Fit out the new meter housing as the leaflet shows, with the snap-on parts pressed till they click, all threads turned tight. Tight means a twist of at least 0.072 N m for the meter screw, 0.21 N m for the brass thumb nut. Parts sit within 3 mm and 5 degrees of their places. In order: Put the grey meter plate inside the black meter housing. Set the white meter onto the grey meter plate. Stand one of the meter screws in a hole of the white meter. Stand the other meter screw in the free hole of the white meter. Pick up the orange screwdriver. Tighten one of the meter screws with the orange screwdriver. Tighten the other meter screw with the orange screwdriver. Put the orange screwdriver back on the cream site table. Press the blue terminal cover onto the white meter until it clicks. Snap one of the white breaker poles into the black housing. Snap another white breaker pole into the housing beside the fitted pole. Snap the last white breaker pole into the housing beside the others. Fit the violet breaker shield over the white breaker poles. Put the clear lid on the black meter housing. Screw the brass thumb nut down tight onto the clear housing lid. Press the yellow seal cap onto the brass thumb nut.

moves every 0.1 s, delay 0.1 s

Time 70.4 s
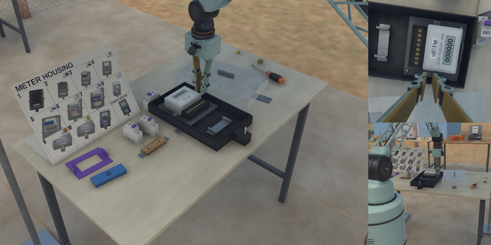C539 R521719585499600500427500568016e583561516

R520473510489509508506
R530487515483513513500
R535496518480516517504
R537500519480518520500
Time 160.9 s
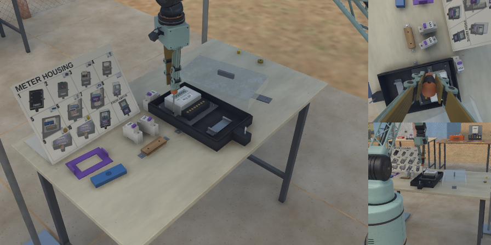C539 R493697554500600500455501589030e572550493

hold
R500499500
R500496500500499500500
R500496500500490500500
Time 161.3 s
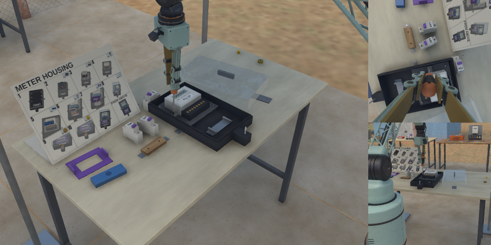C539 R493696554500600500455500589030e572550493

R500498499500479501500
R500500499500468500500
R500499500500462500500
R500499500500459500500
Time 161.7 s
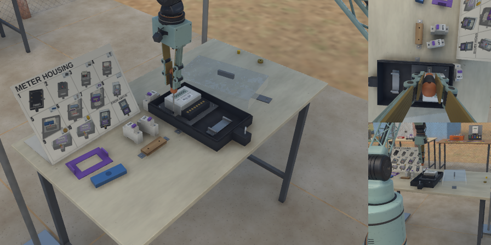C539 R493696554500600500422500562030e573549493

R500500500500459500500
R500500500500459500500
R500500500500459500500
R500500500500459500500
